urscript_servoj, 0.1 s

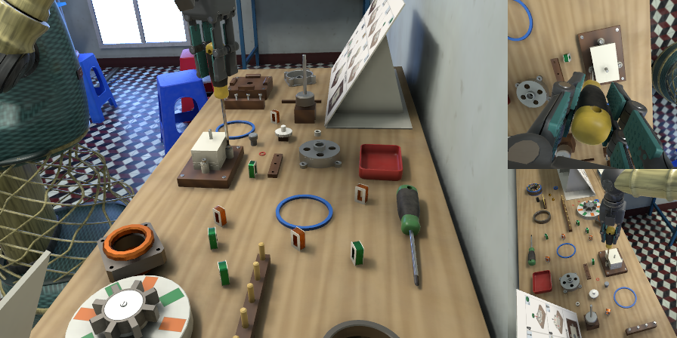R joints 137 -10 -66 100 45 -73 -115, 596 -602 208, 1 0 -100, -67 75 0, 30. Torso joints 413. Camera 562 -1341 423, 10 86 -51, 98 -16 -8
servoj([2.3987, -0.1749, -1.1504, 1.7500, 0.7835, -1.2824, -2.0033])
rq_move(186)
set_torso([0.413])

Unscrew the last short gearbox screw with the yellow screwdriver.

servoj([2.4773, -0.1328, -1.0610, 1.7419, 0.6857, -1.2297, -2.4203])
rq_move(207)
